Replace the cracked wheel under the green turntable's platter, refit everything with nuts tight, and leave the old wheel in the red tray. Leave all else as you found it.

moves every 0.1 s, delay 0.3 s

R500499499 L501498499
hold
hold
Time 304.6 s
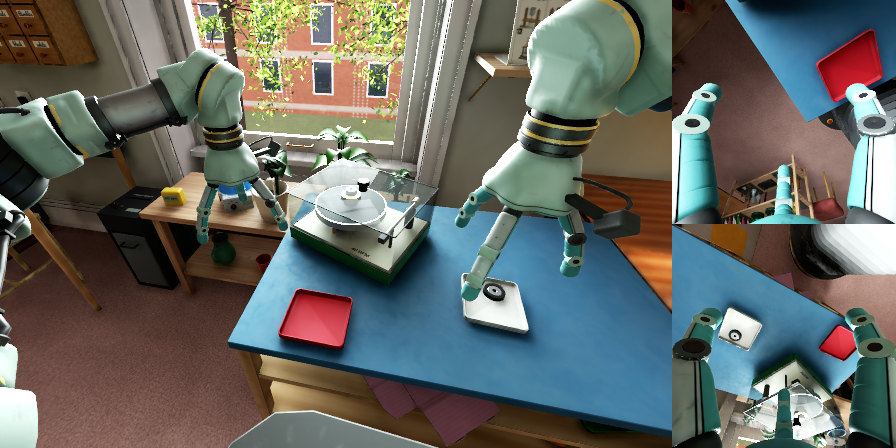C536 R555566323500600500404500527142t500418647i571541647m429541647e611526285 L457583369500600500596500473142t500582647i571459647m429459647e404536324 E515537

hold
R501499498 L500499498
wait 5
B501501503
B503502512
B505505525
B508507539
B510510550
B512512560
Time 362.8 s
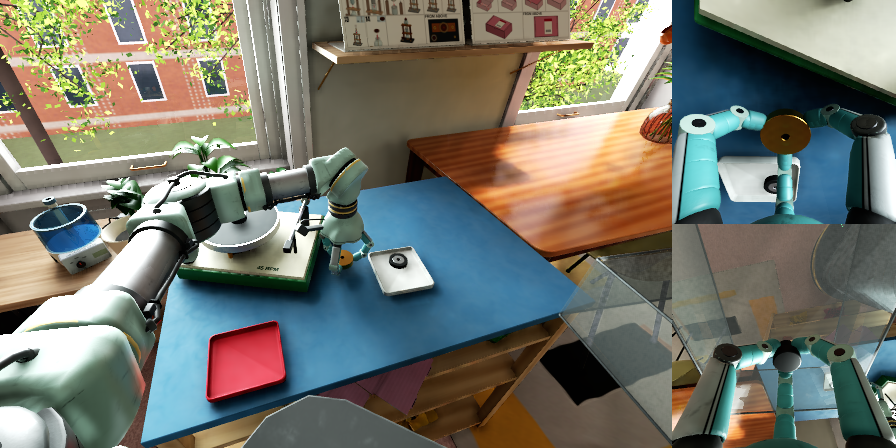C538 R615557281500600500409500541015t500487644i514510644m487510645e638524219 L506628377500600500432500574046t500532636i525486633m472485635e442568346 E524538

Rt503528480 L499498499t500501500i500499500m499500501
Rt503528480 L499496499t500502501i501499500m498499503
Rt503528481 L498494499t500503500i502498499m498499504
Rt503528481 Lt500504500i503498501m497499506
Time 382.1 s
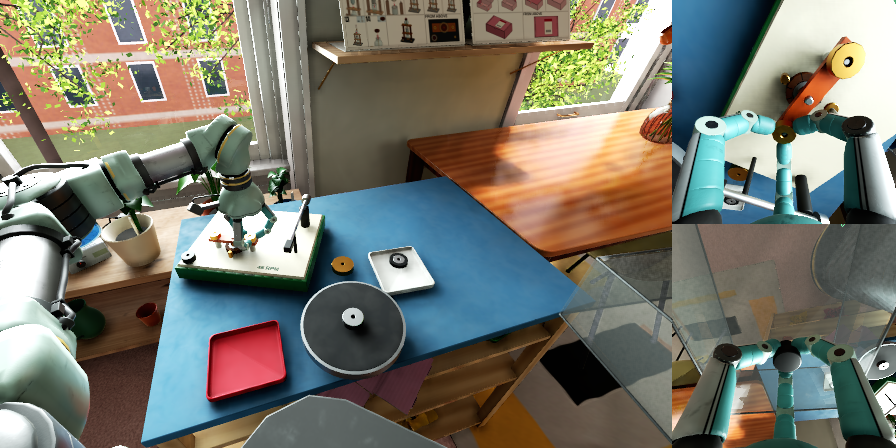C538 R616557281500600500409500541015t500487644i514510644m487510645e638524220 L453613382500600500415500553022t500519633i516490634m483490633e402558332 E524538

Rt503528480 L499498499500421500500t500485489i479513481m521513482
Rt503528480 L499498499501420500500
Rt503528480 L499498499501433500500t500492495i488507492m511507492
Rt503528480 L499498498501456500500t500501500i499500500m500501500
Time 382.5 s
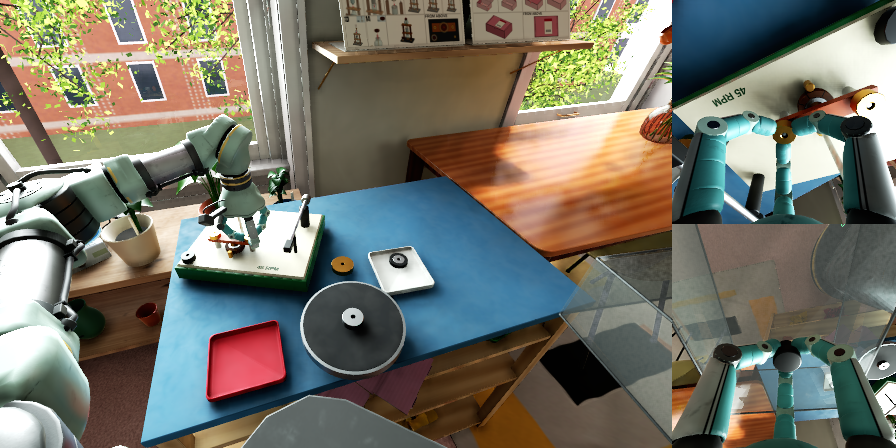C538 R616557281500600500409500541015t500487644i514510644m487510645e638524220 L453613382500600500400500493020t500518632i515491632m485490632e403560332 E524538

Rt503528480 L499498498500490499500t500502500i501499500m499499500
Rt503528480 L499498499500526500500t500503500i503499500m498499500
Rt503528480 L499499499500553500500t500503500m498499500
Rt503528480 L500499499500569500500t500502500
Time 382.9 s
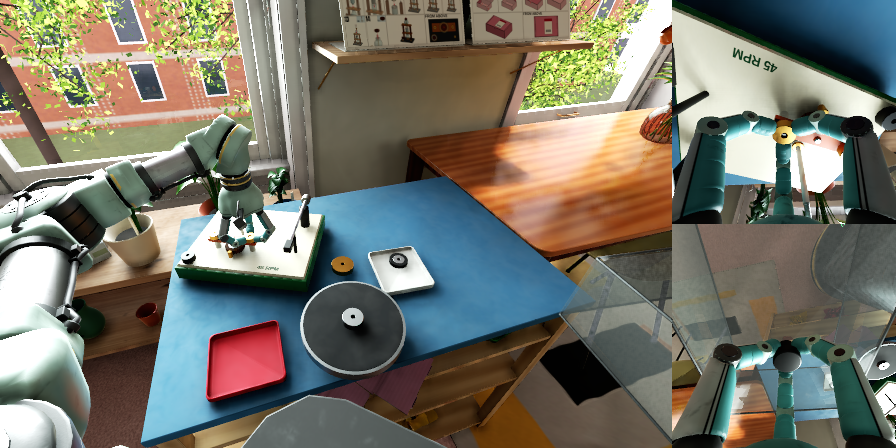C538 R615557281500600500409500541015t500487644i514510644m487510645e638524220 L453613382500600500430500428020t500518632i515490633m485490632e403564332 E524538

Rt503528480 L500499499500576500500i501500500
Rt503528480 L500498499500578500500i501499500m499500500
Rt503528480 L499498499500578500500i501499500
Rt503528480 L499498499500578500500m499500500
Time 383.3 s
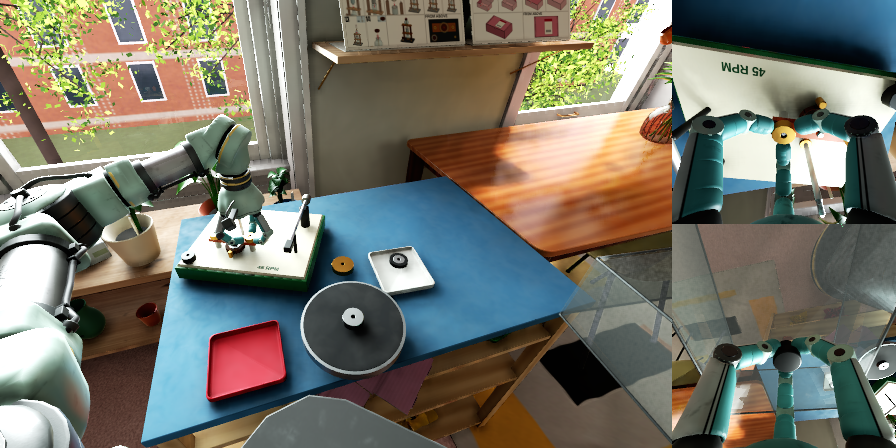C538 R616557281500600500409500541015t500487644i514510644m487510645e638524220 L453613382500600500406500467027t500522632i518489633m482489633e403561332 E524538

Rt503528480 L499499499500554500500t500495501i496503500m504503500
Rt503528480 L500499499500511500500
Rt503528480 L500499499500468500500i496503500m505503500
Rt503528480 L500499498500439500500t500500499i499501499m502501498
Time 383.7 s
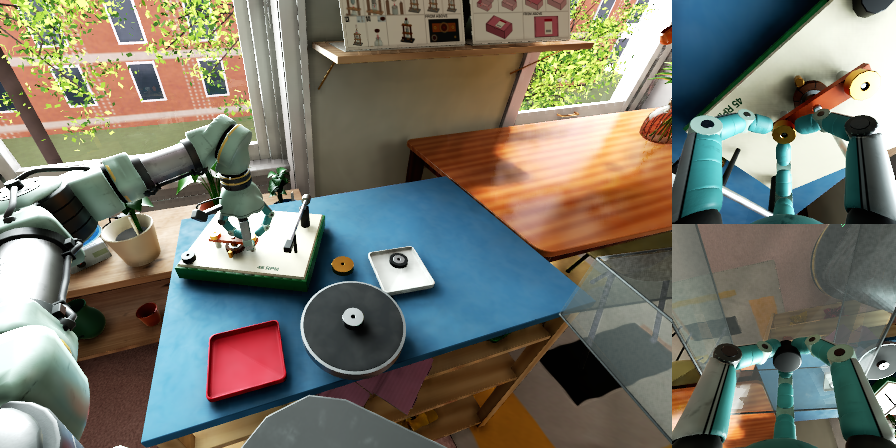C538 R616557281500600500409500541015t500487644i514510644m487510645e638524220 L453613382500600500407500537028t500522632i519489633m481489633e402559332 E524538

Rt503528480 L500499498500427500500t500494495i491505493m510506493
Rt503528480 L499499498500422500500t500487491i483509486m517510486
Rt503528480 L499499499500421500500t500484489i478512482m522513481
Rt503528480 L499498498500421500500i479511483m521512482
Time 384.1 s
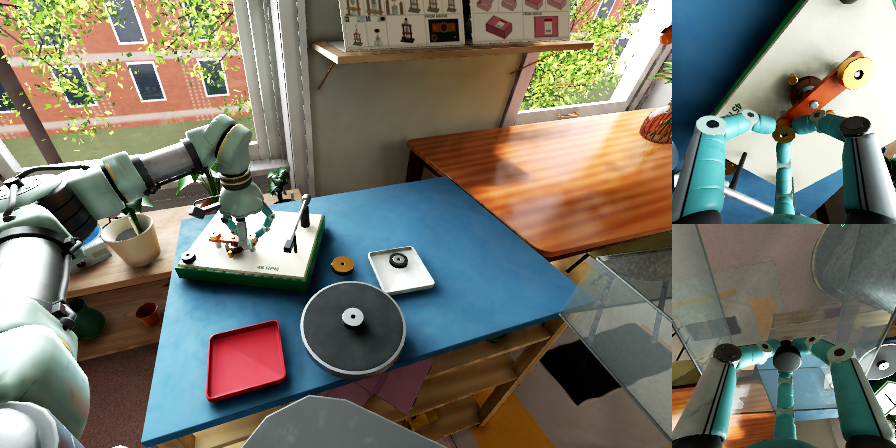C538 R616557281500600500409500541015t500487644i514510644m487510645e638524220 L453613382500600500403500522022t500519633i516491633m483490633e403560332 E524538

Rt503528480 L500498498500433500500m521513482
Rt503528480 L500498499501455500500
Rt503528480
Rt503528480
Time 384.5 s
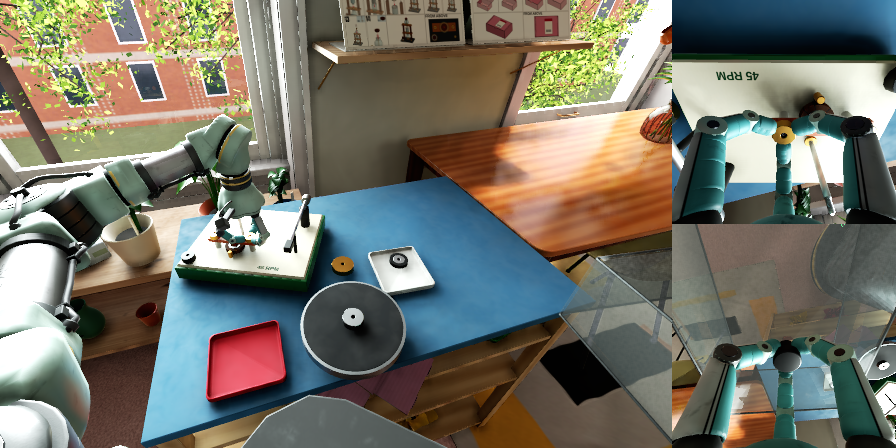C538 R615557281500600500409500541015t500487644i514510644m487510645e638524220 L452613382500600500417500445020t500518632i516491632m484490632e403563332 E524538

Rt503528480 Lt500488492i483509488m517511487
Rt503528480 L500498499500499499500t500489493i485508489m515510488
Rt503528480
Rt503528480
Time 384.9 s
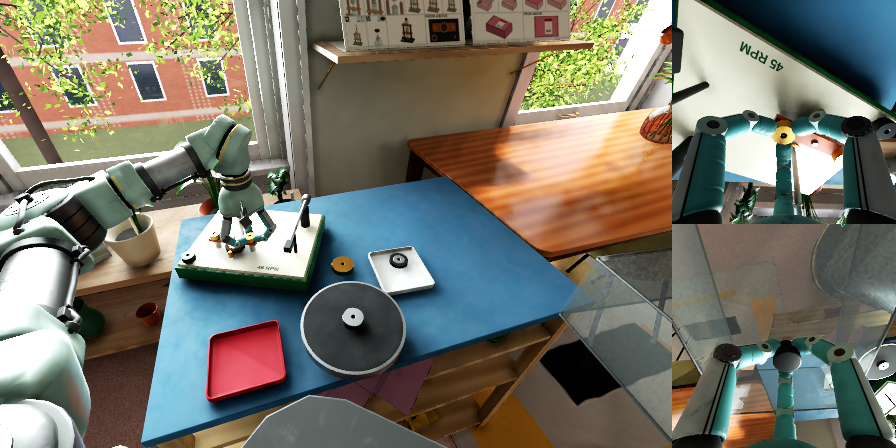C538 R616557281500600500409500541015t500487644i514510644m487510645e638524220 L453613382500600500436500423020t500518632i516491632m484491632e403564332 E524538

Rt503528480
Rt503528480 Lt500494497i492504495m508505495
Rt503528480 L499498499500501500500t500499500i499500500m501500500
Rt503528480 L499498499501514500500t500502500i501499500m499499500
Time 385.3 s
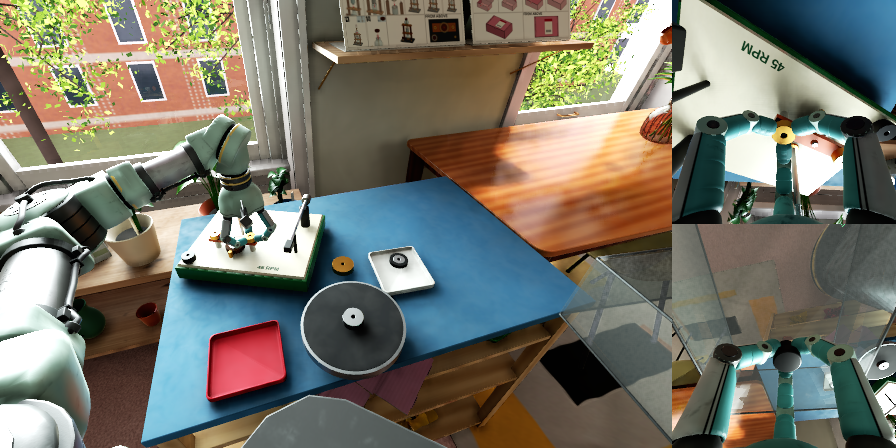C538 R616557281500600500409500541015t500487644i514510644m487510645e638524220 L453613382500600500437500423020t500518632i515491632m484491632e403564332 E524538

Rt503528480 L499498498501536500500t500503500i502499500m498499500
Rt503528480 L500499499501557500500t500503499i502499499m498499499
Rt503528480 L500499499500570500500
Rt503528480 L500499499500575500500t500501500
Rt503528480 L499499499500577500500i501499500
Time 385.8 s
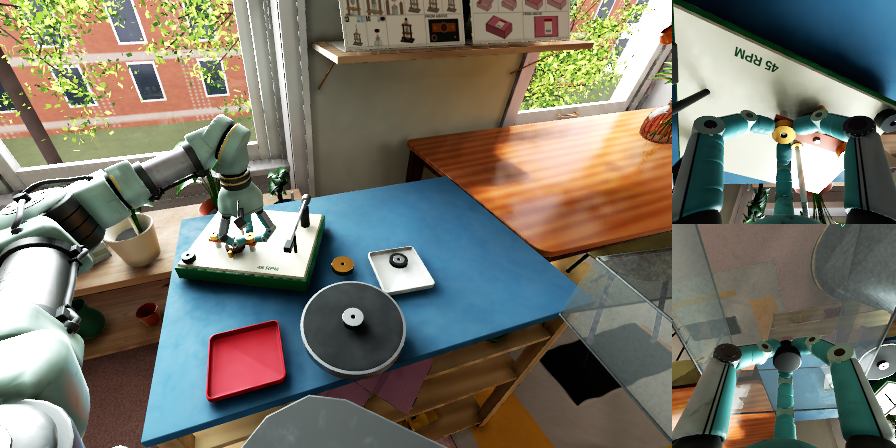C538 R616557281500600500409500541015t500487644i514510644m487510645e638524220 L453613382500600500423500436025t500520632i517490632m482490633e403564332 E524538

Rt503528480 L499499499500578500500t500501501i501499501
Rt503528480 L499498499501579500500
Rt503528480 L499498499501554500500t500495501i497502501m504502501
Rt503528480 L499498499501510500500t500495500i496502500
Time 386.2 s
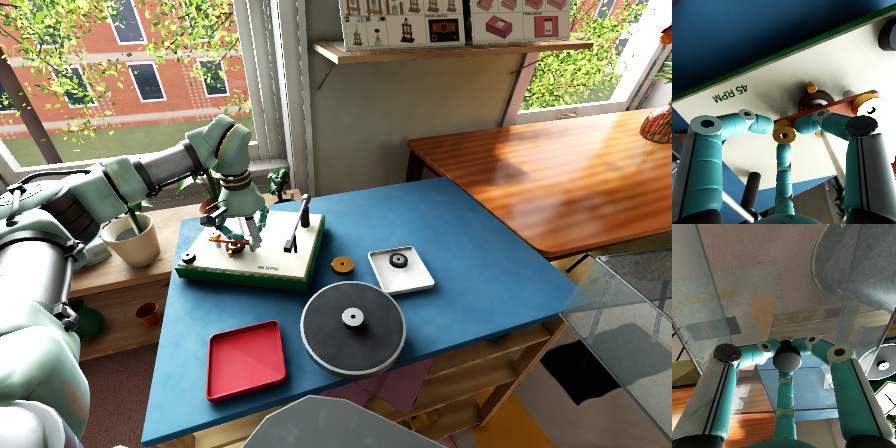C538 R616557281500600500409500541015t500487644i514510644m487510645e638524220 L453613382500600500400500507028t500522632i519489632m481489632e403561332 E524538

Rt503528480 L500498499500467500500t500495500i496503500m504502500
Rt503528480 L500499498500439500500t500501500i495503500m500500499e503504502
Rt503528480 L500499498500427500500t500498498i496502498m504503497
Rt503528480 L500499499500423500500t500494495i492504494m508505494
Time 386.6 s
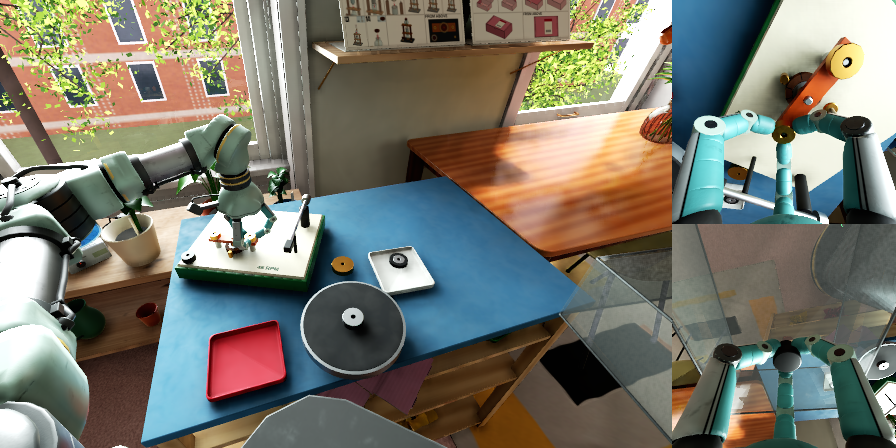C538 R616557281500600500409500541015t500487644i514510644m487510645e638524220 L452613382500600500415500553023t500519633i517490633m483490633e402558332 E524538

Rt503528480 L500499499500421500500t500491494i490505492m512507492
Rt503528480 L500499499500421500500t500492495
Rt503528480 L499498499500433500500t500496498i495502497m505503497
Rt503528480 L499498499500456500500t500500501i500500501m500500501
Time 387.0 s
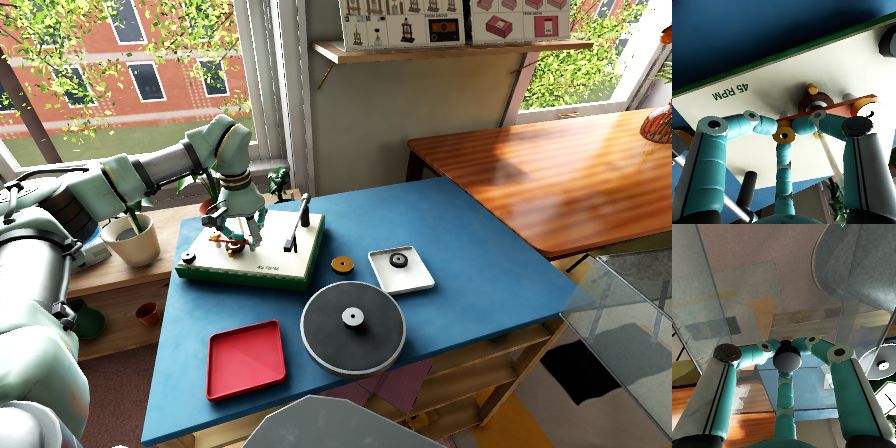C538 R616557281500600500409500541015t500487644i514510644m487510645e638524220 L453613382500600500402500482021t500519632i515492632m484491632e402560332 E524538

Rt503528480 L499498499500490500500t500502500i501499500m498499500
Rt503528480 L499498499500526500500t500503500i502499500m497499500
Rt503528480 L499499499500553500500t500503500i502498500m497499500
Rt503528480 L499499499500569500500t500502500m498499500
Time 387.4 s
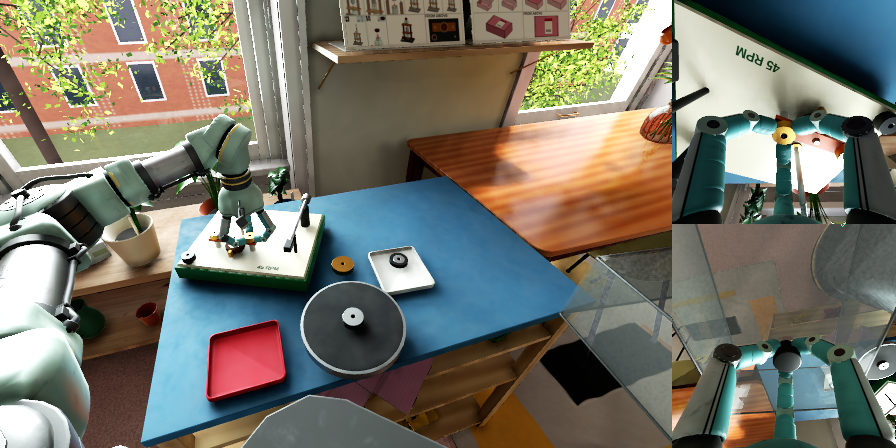C538 R616557281500600500409500541015t500487644i514510644m487510645e638524220 L453612382500600500433500426023t500520633i516491633m483490633e403563332 E524538

Rt503528480 L500499499500575500500m500499500
Rt503528480 L500499499500578500500i502499500
Rt503528480 L500498499500578500500
Rt503528480 L499498499500579500500
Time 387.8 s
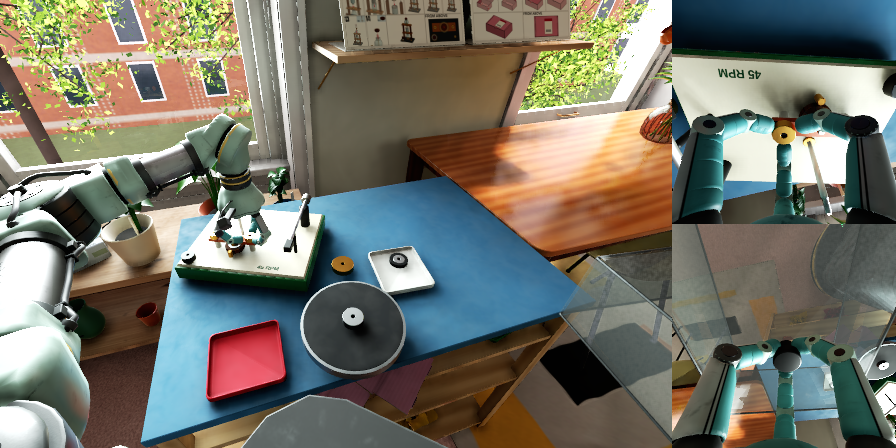C538 R616557281500600500409500541015t500487644i514510644m487510645e638524220 L452613382500600500405500467028t500522633i518490633m480489633e403561332 E524538

Rt503528480 L499498499500554500500t500495500i495503500m504503500
Rt503528480 L499499499500511500500i495503500
Rt503528480 L500499499500467500500t500495500i495503500m504503500
Rt503528480 L500499499500439500500t500501500i499501499m501501500
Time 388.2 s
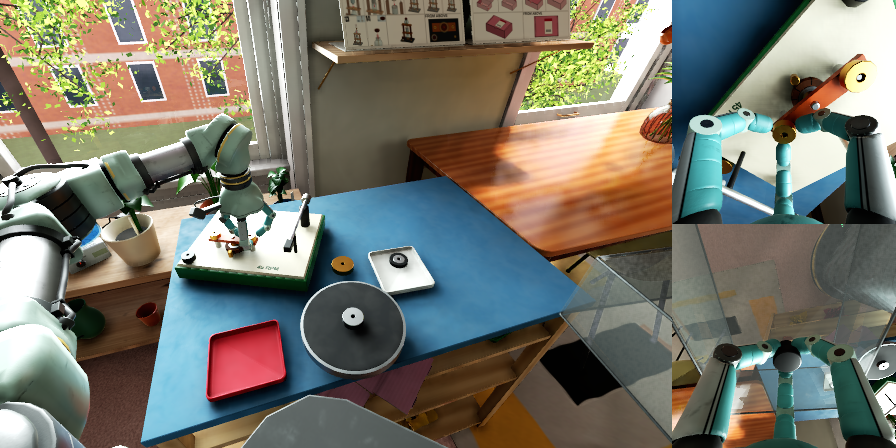C538 R616557281500600500409500541015t500487644i514510644m487510645e638524220 L453612382500600500411500546029t500522632i520489633m481488633e402558332 E524538

Rt503528480 L500499499500427500500t500498498i495503496m505503497
Rt503528480 L500499499500423500500t500495496i490505493m509505494
Rt503528480 L499499499500421500500t500492495i488505492m511507492
Rt503528480 L499498499500420500500i489505493m510506493
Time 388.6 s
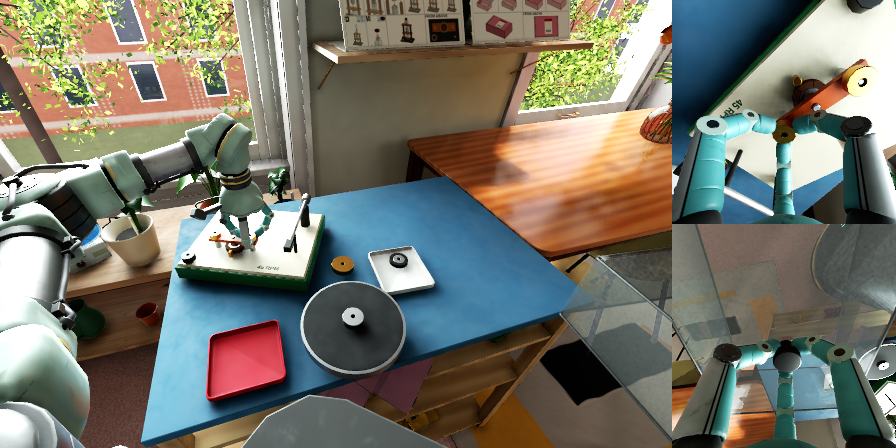C538 R616557281500600500409500541015t500487644i514510644m487510645e638524220 L453612382500600500403500522023t500520633i517491633m484490633e402558332 E524538

Rt503528480 L499498499501433500500t500497498i494502497m505503497
Rt503528480 L499498499501456500500t500501500i500500501m500500501
Rt503528480 L499498499501490500500t500502500i502499500m499499500
Rt503528480 L499499499500526499500t500503500i502499500m498499500
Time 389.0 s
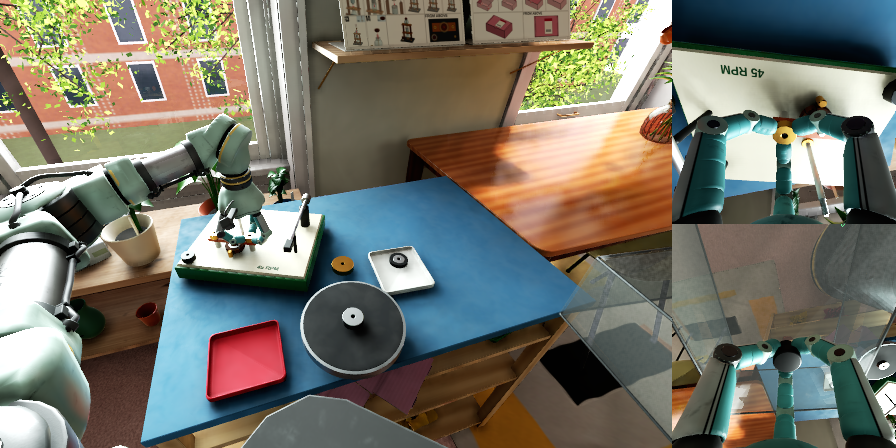C538 R616557281500600500409500541015t500487644i514510644m487510645e638524220 L453613382500600500417500444020t500518632i516492632m485491632e403562332 E524538

Rt503528480 L499499499500553500500t500503500i502499499m498499499
Rt503528480 L499499499500569500500
Rt503528480 L500498499500576500500t500501500
Rt503528480 L500499498500578500500i501499500m499499500
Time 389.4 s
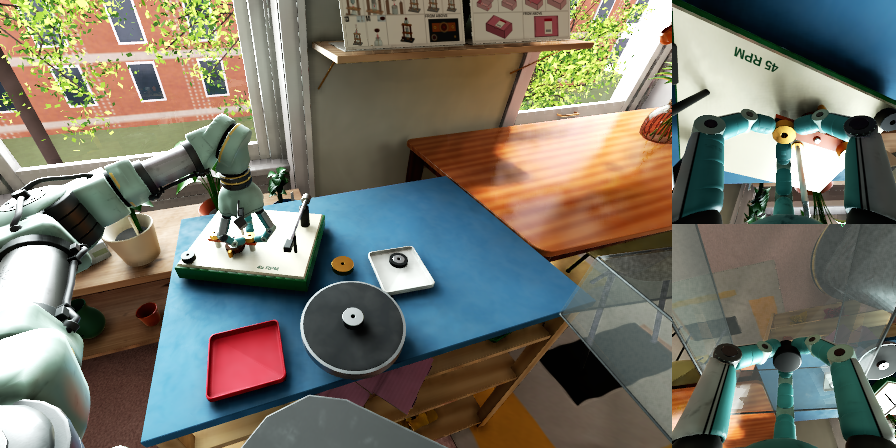C538 R616557281500600500409500541015t500487644i514510644m487510645e638524220 L453612382500600500423500436025t500521632i518491633m483490633e403563332 E524538

Rt503528480 L500498499500578500500
Rt503528480 L499499499500578500500i501499500m499500500
Rt503528480 L499498499500554500500t500495500i495501500m504503500
Rt503528480 L499498499500511500500i496502500m504503500
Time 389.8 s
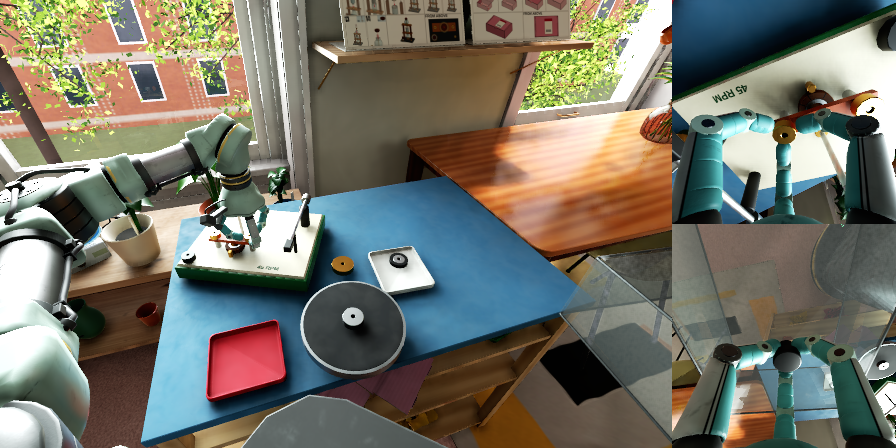C538 R616557281500600500409500541015t500487644i514510644m487510645e638524220 L453613382500600500400500507028t500523632i519490632m481489632e402560332 E524538

Rt503528480 L500499499500468500500i496502500
Rt503528480 L500499499500439500500t500501500i499500499m501500499
Rt503528480 L500499499500427500500t500498499i495502497m505503497
Rt503528480 L499499499500422500500t500495496i491504494m508505494
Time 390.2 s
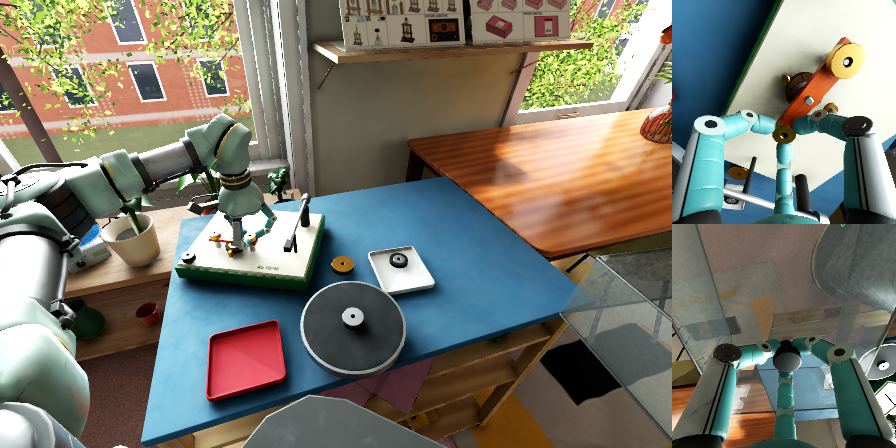C538 R616557281500600500409500541015t500487644i514510644m487510645e638524220 L453612382500600500412500547023t500519632i517491633m483490633e402558332 E524538

Rt503528480 L499499499500421500500t500492496i490506493m510507493
Rt503528480 L499498499500420500500t500493496
Rt503528480 L499498498500433500500i491506494
Rt503528480 L499498498500455500500
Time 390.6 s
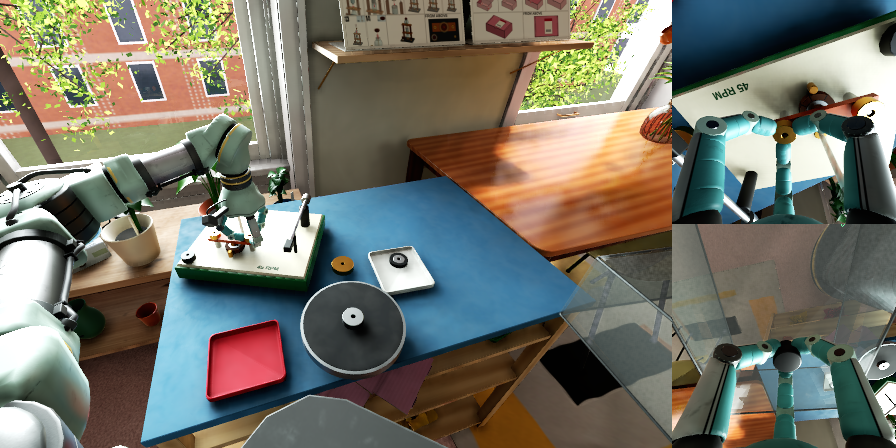C538 R616557281500600500409500541015t500487644i514510644m487510645e638524220 L453613382500600500402500482021t500519632i515491632m485490632e403560332 E524538

Rt503528480
Rt503528480
Rt503528480
Rt503528480 L499498498500499500500
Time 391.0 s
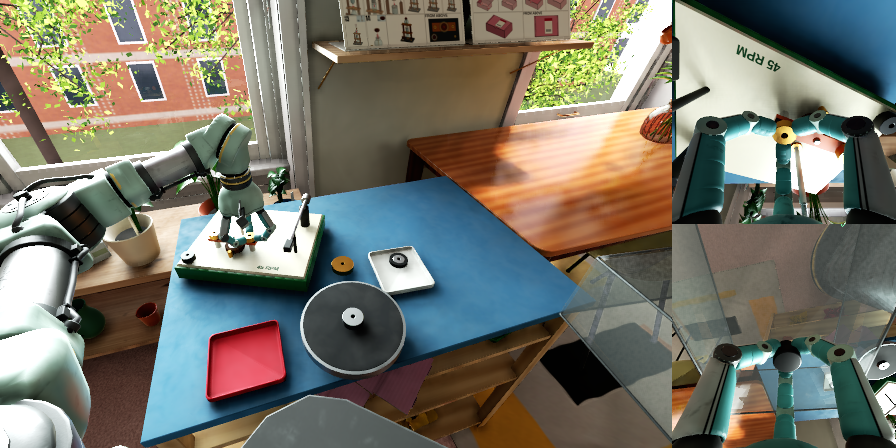C538 R615557281500600500409500541015t500487644i514510644m487510645e638524220 L453613382500600500433500426020t500518631i515491632m485490632e403563332 E524538

Rt503528480
Rt503528480
Rt503528480
Rt503528480 Lt500497498i495503497m505504497
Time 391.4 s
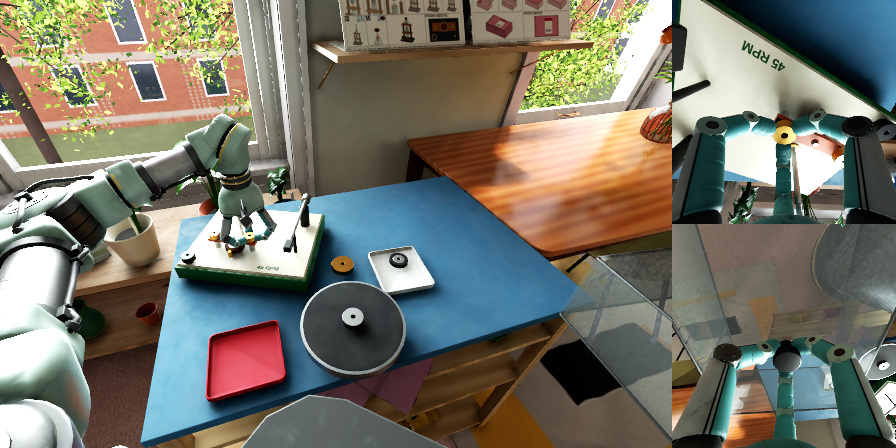C538 R615557281500600500409500541015t500487644i514510644m487510645e638524219 L453613382500600500437500422020t500518631i515491632m485490632e403564332 E524538

Rt503528480 L499498498500502500500t500501500i499500500m501500500
Rt503528480 L499498498500515500500t500502500i501499500m499499500
Rt503528480 L499498498500536500500t500503500i502499500m498499500
Rt503528480 L499499499500557500500i502499500
Rt503528480 L500499499501570499500m499500500
Rt503528480 L500499499500576499500
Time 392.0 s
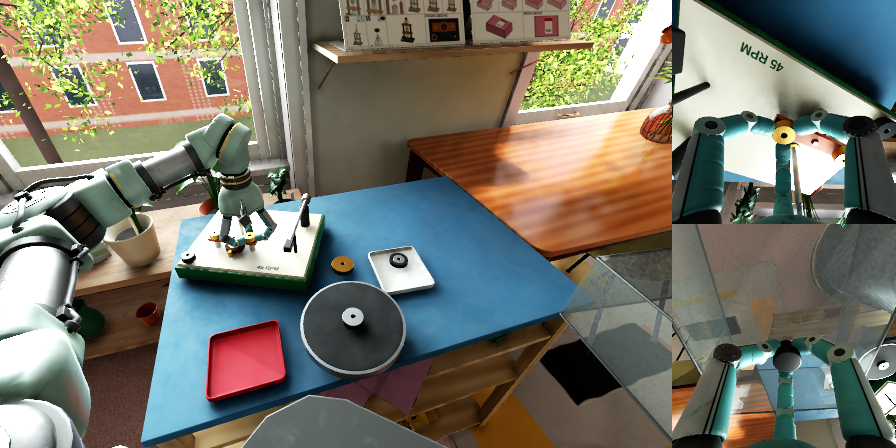C538 R615557281500600500409500541015t500487644i514510644m487510645e638524220 L453612382500600500432500426024t500520632i516489632m483489632e403564332 E524538

Rt503528480 L500499499500578500500
Rt503528480 L500498499500578500500
Rt503528480 L499498499501578500500i501500499
Rt503528480 L499498499500554500500t500495501i496503500m504503500
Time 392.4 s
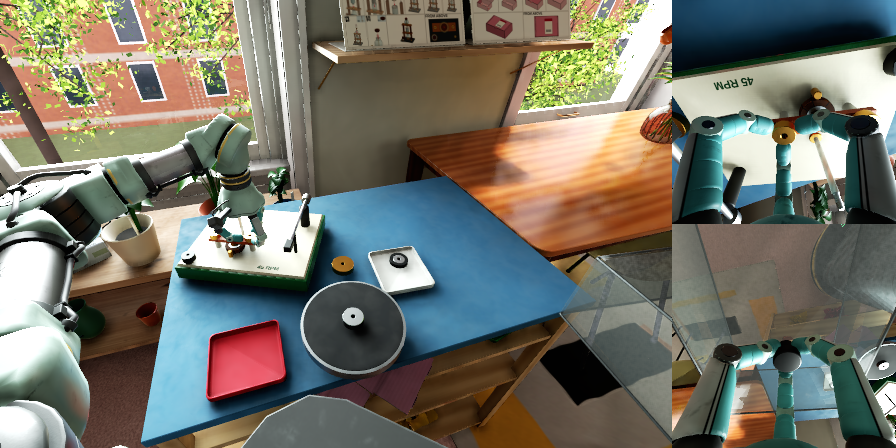C538 R616557281500600500409500541015t500487644i514510644m487510645e638524220 L453613382500600500401500487027t500522632i518489632m482489632e403561332 E524538

Rt503528480 L499499499500511500500i497503500
Rt503528480 L500499499500468500500i497503501m500501500
Rt503528480 L500499499500439500500t500500499i499501499m502501498
Rt503528480 L500500499500427500500t500497497i494503496m507504496
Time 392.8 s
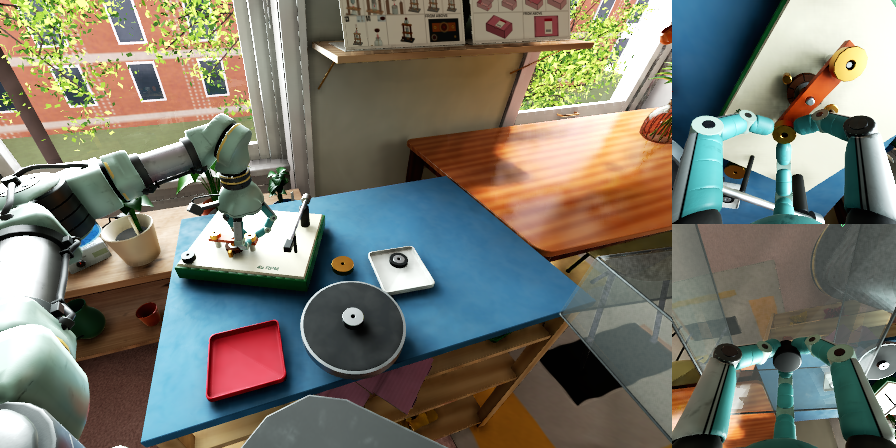C538 R616557281500600500409500541015t500487644i514510644m487510645e638524220 L453612382500600500417500556022t500519633i516490632m483490633e402558332 E524538

Rt503528480 L500499499500422500500t500493495i491505493m511506493e504508502
Rt503528480 L499499499500421500500i490505493m511507493
Rt503528480 L499498498500420500500t500493496
Rt503528480 L499498498500433500500t500496498i495503497m505503497
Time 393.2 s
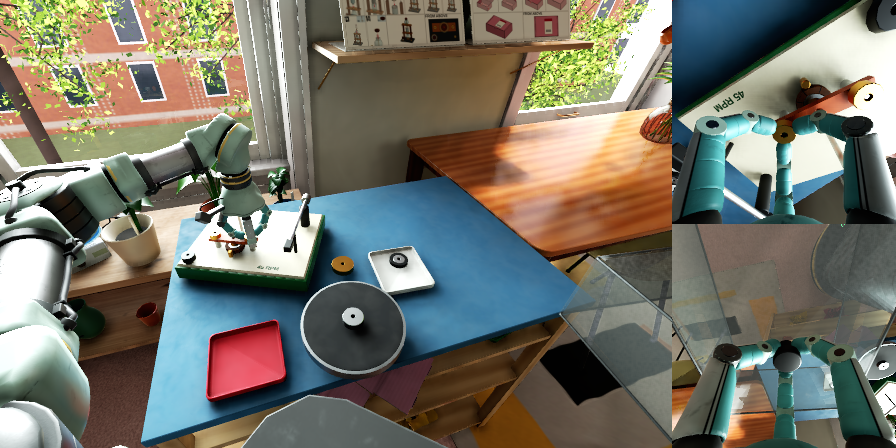C538 R616557281500600500409500541015t500487644i514510644m487510645e638524220 L453613382500600500400500493021t500519632i515491632m484491632e403560332 E524538

Rt503528480 Lt500501500i500500501m500500501
Rt503528480 L500498498500491500500t500502500i501499500m499499500
Rt503528480 L500499498501526500500t500503500i502499500m498499500
Rt503528480 L500499499501553500500i502499499m498499499
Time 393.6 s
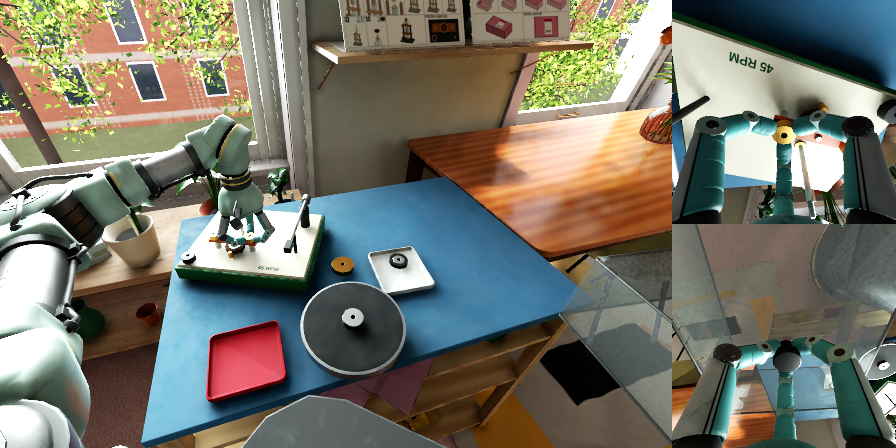C538 R616557281500600500409500541015t500487644i514510644m487510645e638524220 L453613382500600500427500432021t500518632i515491632m484491632e403563332 E524538

Rt503528480 L499499499500569500500
Rt503528480 L499498500500575500500
Rt503528480 L499498499500577500500
Rt503528480 L500498499500578500500t500501501i501499501
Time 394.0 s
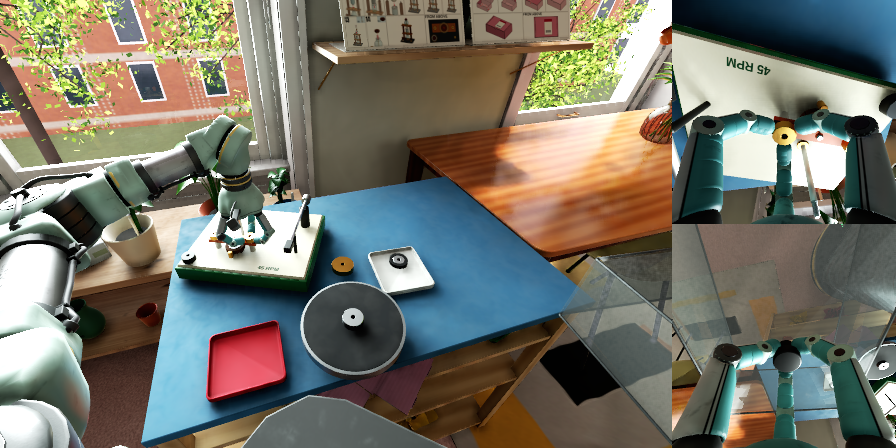C538 R616557281500600500409500541015t500487644i514510644m487510645e638524220 L453613382500600500414500450026t500521632i518490632m481489632e403562332 E524538

Rt503528480 L500499499500579500500
Rt503528480 L500499499500554500500t500495501i497502501m504502501
Rt503528480 L499499499500511500500
Rt503528480 L499499499500467500500t500498500i496503500m504502500
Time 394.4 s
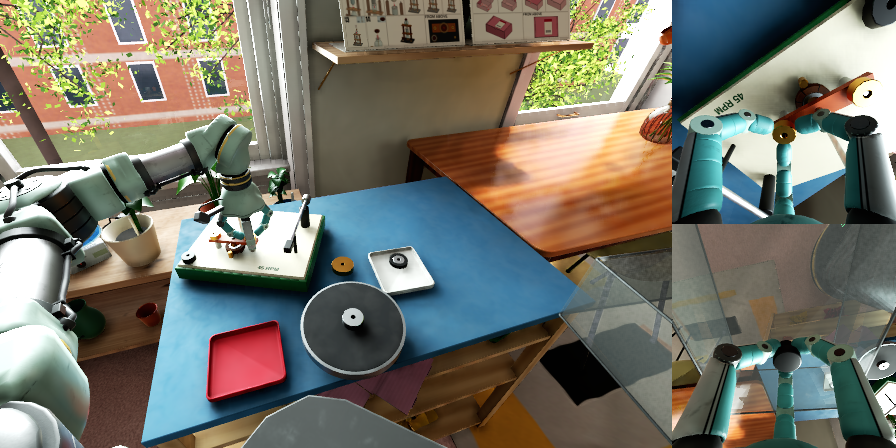C538 R616557281500600500409500541015t500487644i514510644m487510645e638524220 L453613382500600500404500527028t500522632i519489632m481489632e402559332 E524538

Rt503528480 L500498499500439500500t500501499i498501500m500500499
Rt503528480 L500499499500427500500t500497497i496502497m504503496
Rt503528480 L500499499500423500500t500493496i492504495m508506495
Rt503528480 L500499499501421500500t500491495i489505492m511507493
